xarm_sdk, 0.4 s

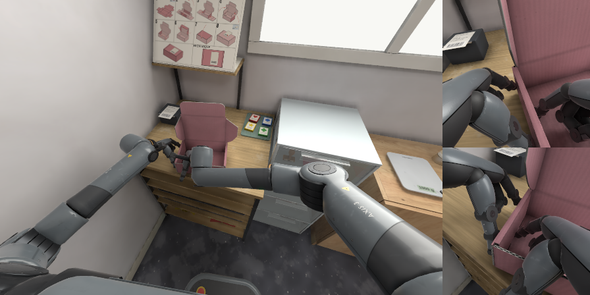R 539 234 770, -18 43 -88, 98 12 -14, 72, tips 17 -13 122, 29 107 123, 6 44 75, -13 40 67. L 594 285 786, 2 -43 -90, -99 -12 3, 70, tips 20 10 122, 29 -108 122, 6 -43 75, -13 -40 67. Base. Camera 128 11 1377, 68 9 -73, 13 -99 0
right.set_servo_cartesian([538.9, 233.8, 770.0, -170.8, -26.3, 92.7])
right.set_gripper_position(635)
right.move_thumb(16.7, -12.8, 121.9)
right.move_index(29.2, 106.9, 122.6)
right.move_middle(5.6, 44.1, 74.7)
right.move_ring(-13.1, 40.3, 66.9)
left.set_servo_cartesian([594.2, 284.6, 785.6, 177.8, -25.2, -82.1])
left.set_gripper_position(618)
left.move_thumb(19.5, 10.3, 122.2)
left.move_index(29.3, -108.5, 122.4)
left.move_middle(5.6, -43.5, 75.4)
left.move_ring(-13.1, -39.9, 66.9)
base.move(0.0, 0.0, 0.0)

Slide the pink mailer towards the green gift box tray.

right.set_servo_cartesian([545.5, 228.5, 773.8, -170.4, -27.0, 98.8])
right.set_gripper_position(671)
right.move_thumb(17.0, -12.3, 122.0)
right.move_index(30.1, 114.1, 119.0)
right.move_middle(5.6, 44.2, 74.7)
right.move_ring(-12.9, 40.0, 67.3)
left.set_servo_cartesian([598.2, 275.3, 784.7, 177.8, -26.1, -79.1])
left.set_gripper_position(658)
left.move_thumb(28.5, 18.0, 118.6)
left.move_index(29.3, -106.4, 122.4)
left.move_middle(5.6, -42.8, 76.0)
left.move_ring(-13.0, -39.9, 66.8)
